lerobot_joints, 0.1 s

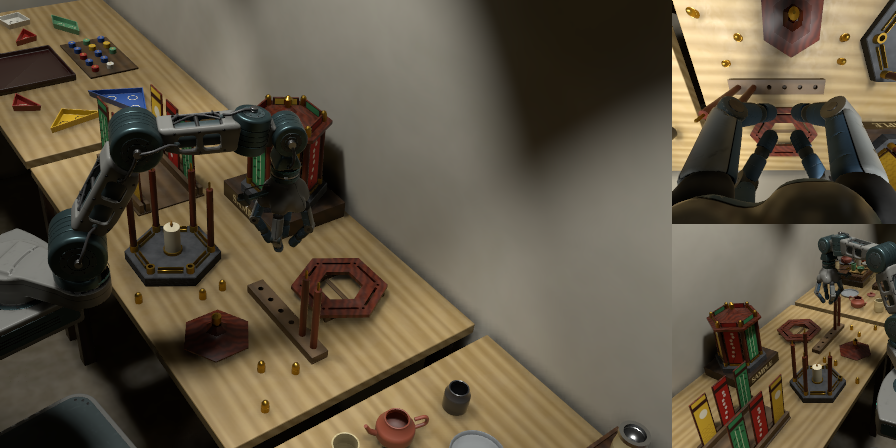R joints 61 -33 21 78 0 81 -65, 509 -339 246, -1 0 -100, 80 60 0, 32, tips 0 -25 157, 25 0 157, 0 26 158, -25 0 157. Torso joints 575. Base. Camera -358 -1305 1269, 58 55 -60, 72 -69 8
{"j1.pos": 60.9, "j2.pos": -33.1, "j3.pos": 21.4, "j4.pos": 77.9, "j5.pos": -0.2, "j6.pos": 81.1, "j7.pos": -64.8, "grip.pos": 20, "thumb_x.pos": 0.0, "thumb_y.pos": -25.3, "thumb_z.pos": 157.3, "index_x.pos": 25.5, "index_y.pos": 0.0, "index_z.pos": 157.3, "middle_x.pos": 0.0, "middle_y.pos": 25.6, "middle_z.pos": 157.6, "ring_x.pos": -24.9, "ring_y.pos": 0.0, "ring_z.pos": 157.2, "t1.pos": 575.4, "forward.pos": 0.0, "left.pos": 0.0, "turn_left.pos": 0.0}

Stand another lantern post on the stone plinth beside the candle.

{"j1.pos": 61.3, "j2.pos": -28.1, "j3.pos": 27.7, "j4.pos": 69.9, "j5.pos": 1.3, "j6.pos": 82.4, "j7.pos": -71.6, "grip.pos": 20, "thumb_x.pos": 0.0, "thumb_y.pos": -25.4, "thumb_z.pos": 157.3, "index_x.pos": 25.1, "index_y.pos": 0.0, "index_z.pos": 157.3, "middle_x.pos": 0.0, "middle_y.pos": 25.1, "middle_z.pos": 157.5, "ring_x.pos": -25.0, "ring_y.pos": 0.0, "ring_z.pos": 157.2, "t1.pos": 575.3, "forward.pos": 0.0, "left.pos": 0.0, "turn_left.pos": 0.0}
